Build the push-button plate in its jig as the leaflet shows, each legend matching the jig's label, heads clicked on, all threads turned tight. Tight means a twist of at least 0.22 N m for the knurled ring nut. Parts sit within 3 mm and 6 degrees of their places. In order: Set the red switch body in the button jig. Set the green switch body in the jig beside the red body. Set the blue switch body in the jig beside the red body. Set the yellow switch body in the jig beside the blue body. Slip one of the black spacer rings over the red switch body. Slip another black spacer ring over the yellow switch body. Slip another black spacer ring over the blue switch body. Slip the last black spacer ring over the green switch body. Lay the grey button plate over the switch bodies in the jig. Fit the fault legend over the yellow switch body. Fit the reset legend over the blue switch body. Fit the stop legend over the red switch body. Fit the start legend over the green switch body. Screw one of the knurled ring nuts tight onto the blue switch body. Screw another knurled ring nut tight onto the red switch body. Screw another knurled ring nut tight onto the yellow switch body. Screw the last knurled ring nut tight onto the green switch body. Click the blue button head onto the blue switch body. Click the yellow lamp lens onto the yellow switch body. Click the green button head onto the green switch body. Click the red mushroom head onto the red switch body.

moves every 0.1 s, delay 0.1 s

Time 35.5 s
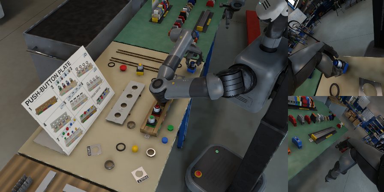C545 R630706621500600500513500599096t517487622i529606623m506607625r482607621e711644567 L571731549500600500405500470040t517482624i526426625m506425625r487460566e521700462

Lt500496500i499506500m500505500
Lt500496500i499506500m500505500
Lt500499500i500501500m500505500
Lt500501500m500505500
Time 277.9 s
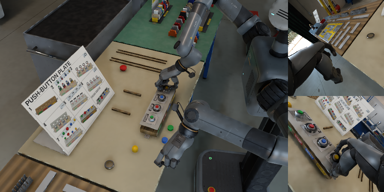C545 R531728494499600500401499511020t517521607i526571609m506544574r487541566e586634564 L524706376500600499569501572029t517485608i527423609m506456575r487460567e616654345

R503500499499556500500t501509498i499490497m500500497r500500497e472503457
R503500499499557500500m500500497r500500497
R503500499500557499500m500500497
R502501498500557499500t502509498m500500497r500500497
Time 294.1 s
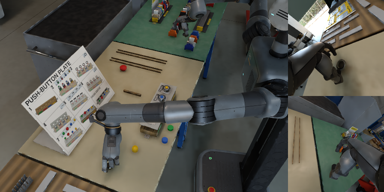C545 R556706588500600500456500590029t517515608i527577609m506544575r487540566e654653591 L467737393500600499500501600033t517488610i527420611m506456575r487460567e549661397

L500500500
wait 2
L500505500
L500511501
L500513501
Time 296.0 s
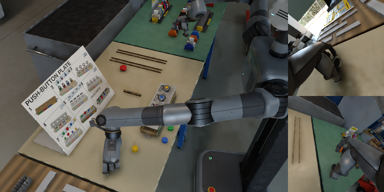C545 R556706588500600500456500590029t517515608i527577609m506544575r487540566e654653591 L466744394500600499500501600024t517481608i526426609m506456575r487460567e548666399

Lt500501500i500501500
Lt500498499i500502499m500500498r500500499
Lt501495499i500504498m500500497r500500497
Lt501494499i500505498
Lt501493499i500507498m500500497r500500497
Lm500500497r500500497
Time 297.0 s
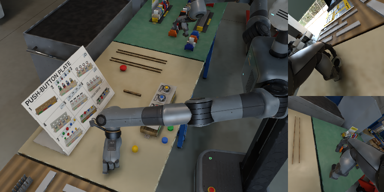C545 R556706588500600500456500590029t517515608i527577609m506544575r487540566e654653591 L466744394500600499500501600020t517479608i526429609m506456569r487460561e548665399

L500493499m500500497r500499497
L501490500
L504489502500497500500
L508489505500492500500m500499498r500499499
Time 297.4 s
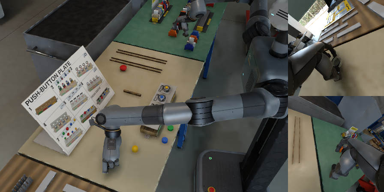C545 R556706588500600500456500590029t517515608i527577609m506544575r487540566e654653591 L466742393500600499500501600020t517479608i526429609m506456566r487459558e548664398

L512489507500481500500
L516489510500471500500
L520490513500464500500
L522490514500460500500
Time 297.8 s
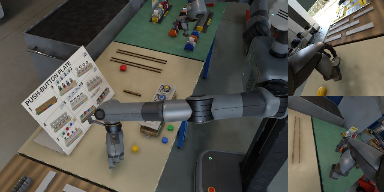C545 R556706588500600500456500590029t517515608i527577609m506544575r487540566e654653591 L471736396500600499474501597021t517479608i526429609m506455564r486458557e547664401

L524490514500458500500
L524490513500458500500
L523491513501460499500
L521492512501463499500
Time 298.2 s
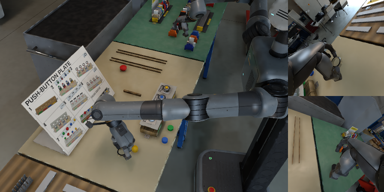C545 R556706589500600500456500590029t517515608i527577609m506544575r487540566e654653591 L480733402500600499429501571021t517479608i526429609m506455563r486458556e546669407

Re500500500 L521492513500463500500e502487487
L521491514500460500500e505483477
L522490516501458500500
L521490518501458500500
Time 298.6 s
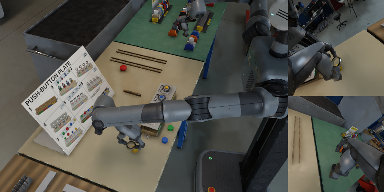C545 R556706588500600500456500590029t517515608i527577609m506544575r487540566e654653591 L488729408500600499402501521021t517479608i526429609m506455563r486458556e547665401

L519490520501458500500
L517490522501457500500
L515490523502457500500
L514490524502457500500
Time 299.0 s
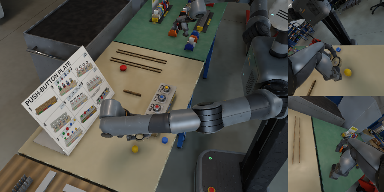C545 R556706588500600500456500590029t517515608i527577609m506544575r487540566e654653591 L497724417500600499412500453021t517479608i526429609m506455563r486458556e553659385

L513490525501457500500
L511490526501457500500e527482470
L511490526501457500500e528482473
L511491527501457500500
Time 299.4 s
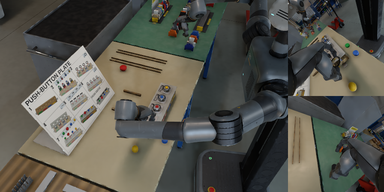C545 R556706588500600500456500590029t517515608i527577609m506544575r487540566e654653591 L502720426501600500449500414021t517479608i526429609m506455563r486458556e563652371

L511493527501457501500
L511496527501457501500
L510502523501460501500
L507509517501465501500
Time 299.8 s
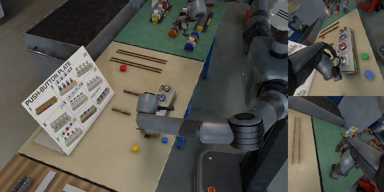C545 R556706588500600500456500590029t517515608i527577609m506544575r487540566e654653591 L507717439500600500518500402021t517479608i526429609m506455563r486458556e574646363

L504512510501474501500
L501512504501484500500
L500509501500492500500
L500505500
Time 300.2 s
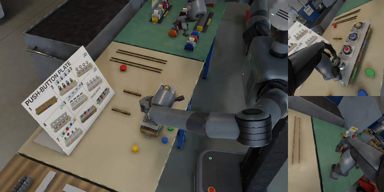C545 R557706589500600500456500590029t517515608i527577609m506544575r487540566e654653591 L509721444499600501554502416021t517479608i526429609m506455563r486458556e576641363

L501502500
hold
hold
L500500500
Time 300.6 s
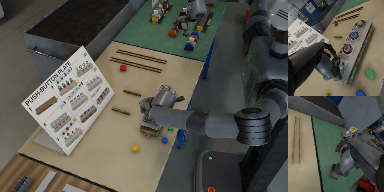C545 R556706588500600500456500590029t517515608i527577609m506544575r487540566e654653591 L509722444499600501556501417021t517479608i526429609m506455563r486458556e576641364

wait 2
L499501499
L499503498
L499504499
L500504500
L500504500
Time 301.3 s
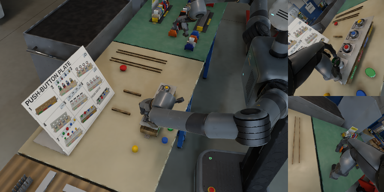C545 R556706588500600500456500590029t517515608i527577609m506544575r487540566e654653591 L508724444499600501556501417021t517479608i526429609m506455563r486458556e576642364

L500504500
L500504500
L500504500
L500505500
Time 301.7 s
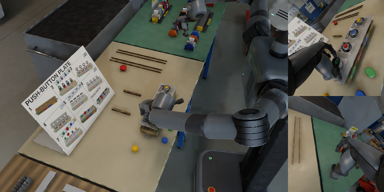C545 R556706588500600500456500590029t517515608i527577609m506544575r487540566e654653591 L508726444499600501556501417021t517479608i526429609m506455563r486458556e575642364

L500505500
hold
hold
L499501501500509500500t501492498i500507498
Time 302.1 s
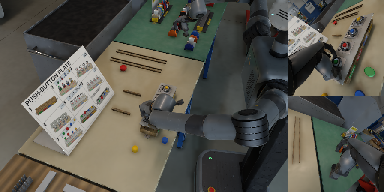C545 R557706588500600500456500590029t517515608i527577609m506544575r487540566e654653591 L509727444499600501556501417021t517479608i526430609m506455563r486458556e575643364

L499501501500521500500t501490497i499509497
L499501502500535500500r500499500
L500500502500546499500
L500500503500554499500e472519521
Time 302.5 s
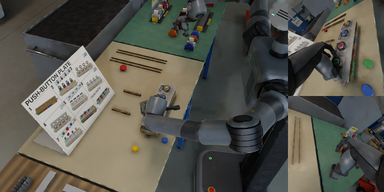C545 R557706588500600500456499590029t517515608i527577609m506544575r487540566e654653591 L509727444499600501522501402020t517479608i526430609m506455563r486457556e572649363

L501500503501557500500i499510497
L501500503501558500500
L502500502500558500500e468508545
L502500502499558500500
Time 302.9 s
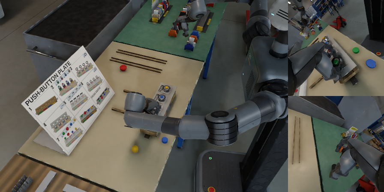C545 R556706588500600500456499590029t517515608i527577609m506544575r487540566e654653591 L509727445500600502451502413020t517479608i526430609m506455563r486457556e560656375

L502499501499558500500
L503499501499558500500
L503499500498558500500
L502499499498558500500
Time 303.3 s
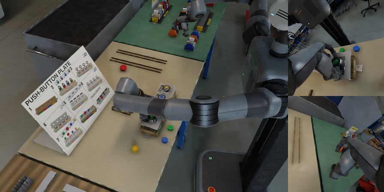C545 R556706588500600500456500590029t517515608i527577609m506544575r487540566e654653591 L510727445501600502401501490020t517479608i526430609m506455563r486457556e550658393

L502499498499558500500e497485527
L502499498499558500500
L501499497499558501500
L501499496499558501500
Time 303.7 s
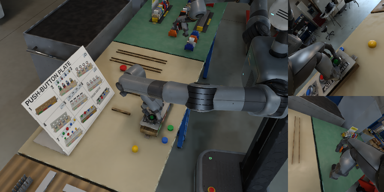C545 R556706589500600500456500590029t517515608i527577609m506544575r487540566e654653591 L511727445501600500428501569020t517479608i526430609m506455563r486457556e548653405

L500499496499557500500
L499499496499557500500e510476489
L499500496500557500500e514473482
L498500496500557500500
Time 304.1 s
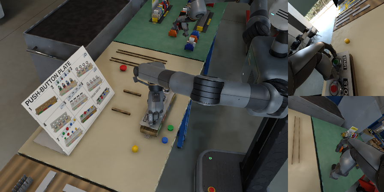C545 R557706589500600500456500590029t517515608i527577609m506544575r487540566e654653591 L511727444500600499505501600020t517479608i526430609m506455563r486457556e551644403

L498500496500557500500
L497500496500557500500
L497501497500557499500
L497501498500556499500
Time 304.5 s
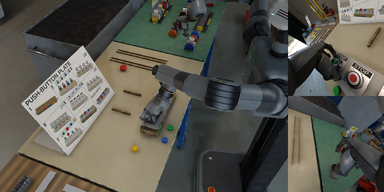C545 R557706589500600500456500590029t517515608i527577609m506544575r487540566e654653591 L510727443499600499579501561020t517479608i526430609m506455563r486457556e559636389

L497501499501556499500e529502456
L497501499501547500500
L497501499501533500500
L498501499501518500500
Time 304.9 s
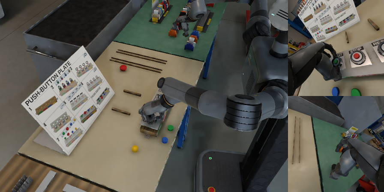C545 R557706588500600500456500590029t517515608i527577609m506544575r487540566e654653591 L509727443498600500600502491020t517479608i526430609m506455563r486457556e570636372

hold
hold
L499500499501498499500t501492498i500508497
L499499499500494499500t501496499i500504499
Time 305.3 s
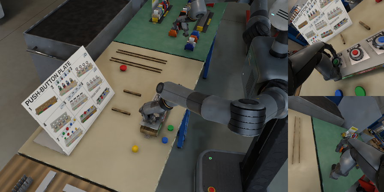C545 R557706588500600500456500590029t517515608i527577609m506544575r487540566e654653591 L509727443498600500598502480020t517479608i526430609m506455563r486457556e572638369

L499498499500486500500t500501500i500499500
L500497499500476500500
L500497499500462500500t500502500i500499500e482492527
L501498499500450500500t500502500i500498500
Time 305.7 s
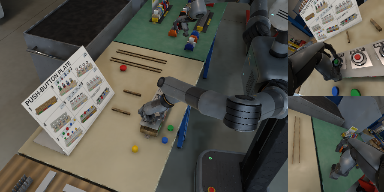C545 R557706588500600500456499590029t517515608i527577609m506544575r487540566e654653591 L509726443499600500600501507022t517481608i526428610m506455563r486457556e570637372

L502499500500443500500t500503500i500497500
L502500502499442500500t500503500e473503547
L502500502499443500500t500503499
L502500502499443501500t500500499i500499500m500501504r500502504
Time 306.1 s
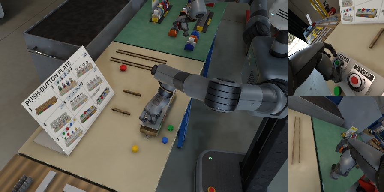C545 R556706589500600500456500590029t517515608i527577609m506544575r487540566e654653591 L510726443499600500562501578027t517484608i526426610m506455563r486457556e559636389

L503501502500443500500t500499500m500500506r500503506
L502501502500443500500m500500506r500502507e486520525
L501500503500444500500t500499500m500500506r500501506
L500500503500444500500m500500505r500500504
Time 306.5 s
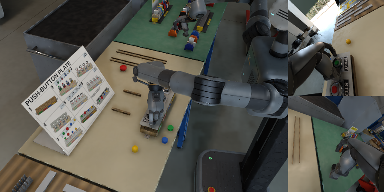C545 R556706588500600500456499590029t517515608i527577609m506544575r487540566e654653591 L511726444500600499482501598027t517483608i527425610m506455569r487460563e552643402

L500500502500443500500m500501504
L499500502500444501500m500500503r500500501
L498500502500444501500r500500501
L498501501501444501500e500514482
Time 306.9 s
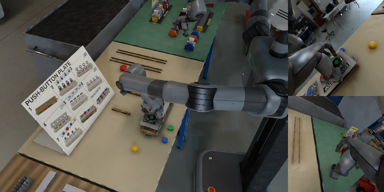C545 R556706588500600500456500590029t517515608i527577609m506544575r487540566e654653591 L511726445501600499414501551026t517483607i527425610m506456574r487460566e548653405

L498501501501444501500
L498500500501443500500
L498500499501442500500
L499501499501443501500e519495455
